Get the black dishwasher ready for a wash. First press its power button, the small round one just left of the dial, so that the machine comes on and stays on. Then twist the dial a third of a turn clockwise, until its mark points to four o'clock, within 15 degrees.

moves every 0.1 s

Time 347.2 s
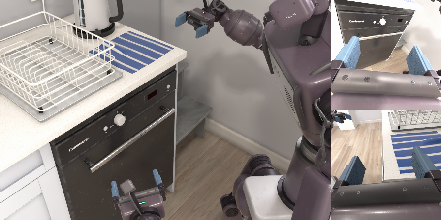C539 R522656560431507427427489568094e628686564 L484677393475507597596489525094e576706343

hold
Le501496491
Le502489478
Le502483468
Le501480466
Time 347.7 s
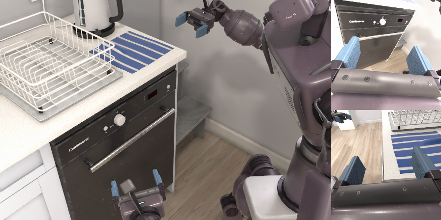C539 R522656560431506427427489568094e628686564 L484677394475507597596489525094e576702336

Le500479468
L500501499e499478469
Le498476471
Le498476473
Le496475475
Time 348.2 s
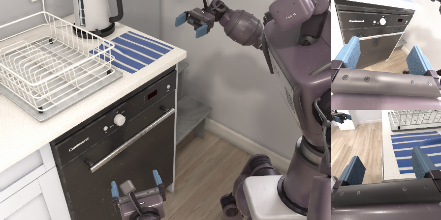C539 R522656560431506427427489568094e628686564 L484677394475506597596489525094e576691321

Le496475476
L500500499e495474478
Le495475480
L501501500500500500460e494477483
L499503505500499499460e496489492
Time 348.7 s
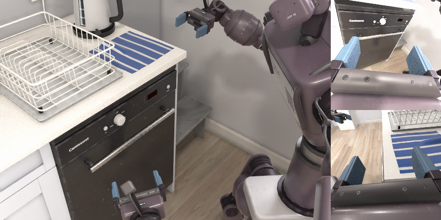C539 R522656560431507427427489568094e628686564 L484677394475506597596489525094e573678310

L497505511501497498460e497502503
L496510522502495497500e497513512
L494516532503492496500e495517516
L493521542504490495460e492520520
L493523547505489495460e490521523
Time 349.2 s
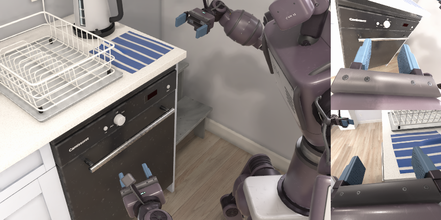C539 R522656560431507427427489568094e628686564 L481684408464504593591481536047e570684316

L495525549505488494460
L496526549505488494461
L495526549505488494500
L494526549505488494500
L494526548505488494500
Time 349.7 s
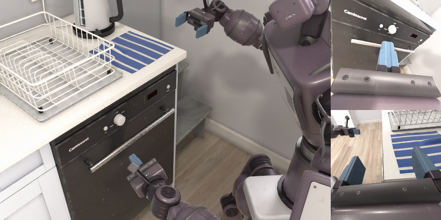C539 R522656560431507427427489568094e628686564 L478696430448500585581469550000e564693329

L493525548505488494500
L491524549505488494500
L488523549505488494500
L484522548505488494500e490520555
L480519547505489494500e495520561
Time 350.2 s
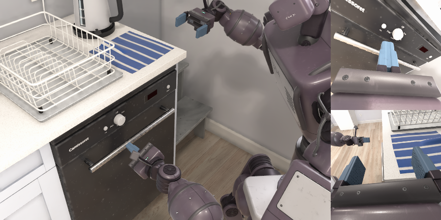C539 R522656560431507427427489568094e628686564 L473707455432499573566456561000e555701351

L477515544504491495500e494515559
L475509537503493496500e492507552
L478505526
L485502516
L492502506
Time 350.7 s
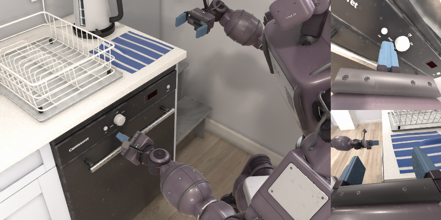C539 R522656560431507427427489568094e628686564 L462712472425500566557450565000e552705374

hold
L499500500
hold
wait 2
Le492496494
Le488493491
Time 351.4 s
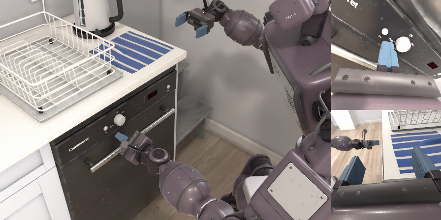C539 R522656560431507427427489568094e628686564 L462712472425500566557450565000e551704374

L498500500e486491492
L495500504
L489499509
L483501515
L479499517
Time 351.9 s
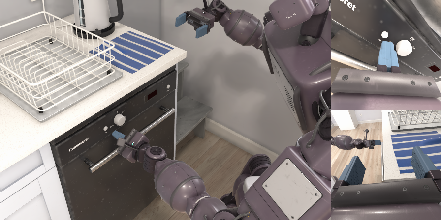C539 R522656560431507427427489568094e628686564 L458712475425500566557450565000e546702377

L482500516
L486500512
L490501508
L493500505
L496500503
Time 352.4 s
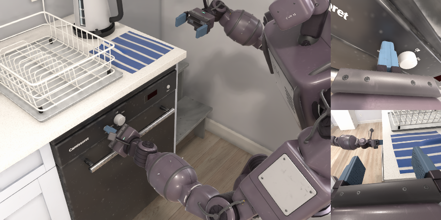C539 R522656560431507427427489568094e628686564 L451712481425500566557450565000e544700387

L496500503
L496500503
L496500503
hold
hold
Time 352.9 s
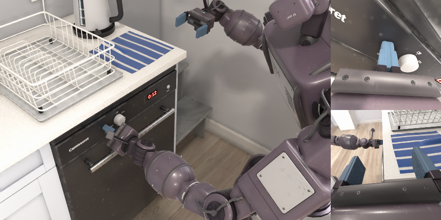C539 R522656560431507427427489568094e628686564 L450712482425500566557450565000e542699388

hold
L504500497
L510500493500499500540e509506491
L521499490500499500540e512509481
L529499489500500500540e511508473
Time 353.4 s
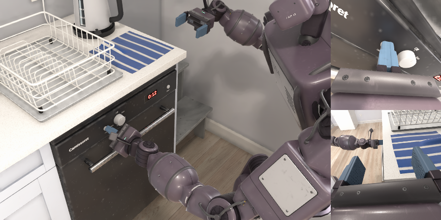C539 R522656560432506427427489568094e628686564 L453712480424500565556450566000e545701385

L531500495500500500540
L526498504500500500540
L519497515500500500538
L511497519
L502498522
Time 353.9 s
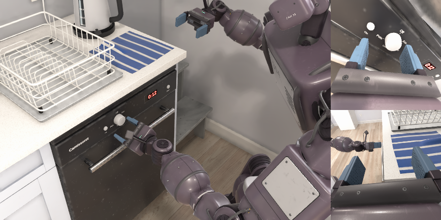C539 R522656560432507427427489568094e628686564 L465711483424500565556450566066e548703381

L496498522
L492499520
L490499515500500500460e493494518
L490500511500500500460e493494514
L491499509500500500460
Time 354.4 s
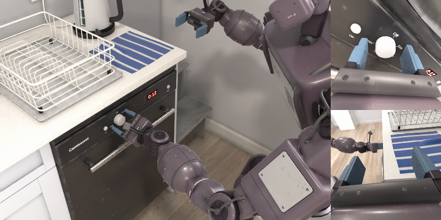C539 R522656560431507427427489568094e628686564 L461710491424500565557450565066e546701390

L495501505
L498500502500500500460
L500500500500500500460
hold
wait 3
L501500501494501506500
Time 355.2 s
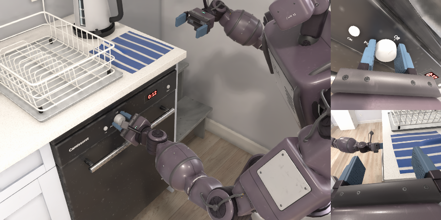C539 R522656560431507427427489568094e628686564 L460711493424500565556450566039e545700392

L501500501486501512500
L501500501475501522500
L500500501466501529500e478485489
L500500500461501534500
L500500500460501535500e475481489
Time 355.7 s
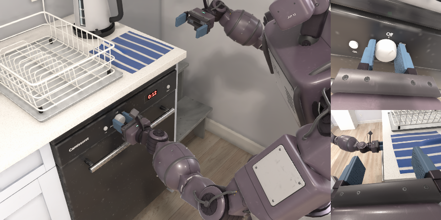C539 R522656560431507427427489568094e628686564 L460711493424500565564505576039e538696389

L500500500460502534500
L500500500459502534500
L500500500459502534500e478479494
L500500500459501533500
L500500500459501533500
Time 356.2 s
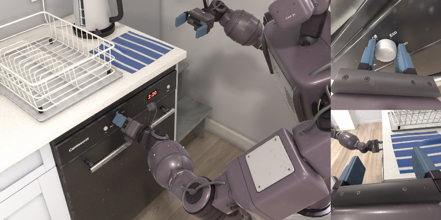C539 R522656560431506427427489568094e628686564 L460711493424499565536582544039e528687386

L500500499461501531500e481478498
L499500499468501525500
L499500499478501517500
L499500499488500508500
hold
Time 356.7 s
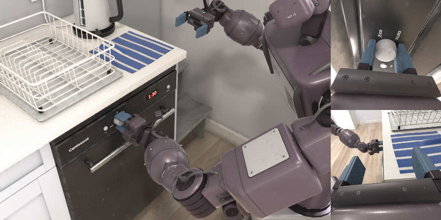C539 R522656560431506427427489568094e628686564 L460711493425499566499600501039e522680386

hold
hold
L499500499499500499515
hold
hold
hold
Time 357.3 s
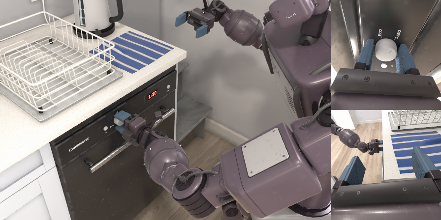C539 R522656560431506427427489568094e628686564 L460711493425499566499600500053e522680386

hold
hold
L502500499500500499540
L506500496
L513500490
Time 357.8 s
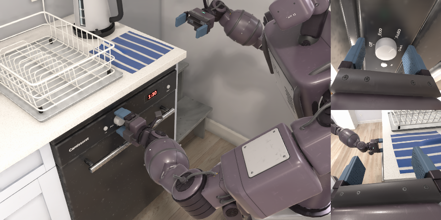C539 R522656560431507427427489568094e628686564 L461711492425500566500600500082e522680385

L521500482e503504476
L528501475e505504468
L534500470e508505463
L535500470e510506463
L533500472e511505467
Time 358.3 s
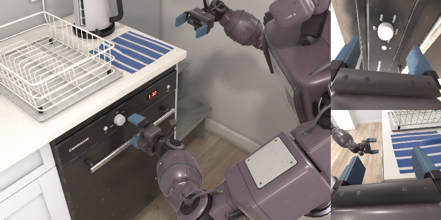C539 R522656560431506427427489568094e628686564 L475711480425501566500600499094e525682369

L526500479e509504475
L517499486e506502484
L509500492
hold
L501500499
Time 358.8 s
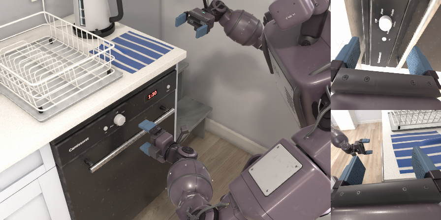C539 R522656560431507427427489568094e628686564 L483711473425500566500600500094e528683361

hold
hold
hold
hold
hold
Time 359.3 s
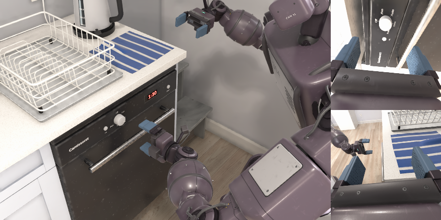C539 R522656560431507427427489568094e628686564 L483711473425500566500600500094e528683361

hold
hold
hold
hold
hold
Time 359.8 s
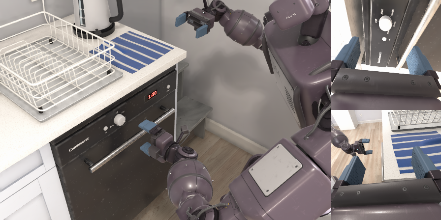C539 R522656560431507427427489568094e628686564 L483711473425500566500600500094e528683361

done
